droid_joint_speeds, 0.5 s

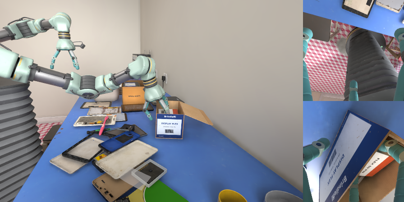R joints 62 18 58 73 99 120 130, 502 -660 58, 24 -26 -94, 42 -84 34, 87, tips 0 -53 146, 42 27 147, -43 27 146. L joints 111 3 -89 85 -107 115 -45, 448 -69 247, 0 0 -100, 0 -100 0, 142, tips 0 82 147, 71 -41 147, -71 -41 147. Torso joints 257. Camera -123 -972 340, 82 49 -30, 51 -86 2

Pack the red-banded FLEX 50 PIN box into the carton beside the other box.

[0.24, 0.03, -0.07, 0.02, -0.33, 0.25, -0.24, 0.34, 0.000, -0.006, 0.000, 0.017, 0.002, 0.001, -0.014, 0.004, 0.000, 0.00, 0.00, 0.00, 0.00, 0.00, 0.00, 0.00, 0.00, 0.000, 0.000, 0.000, 0.000, 0.000, 0.000, 0.000, 0.000, 0.000, 0.000]
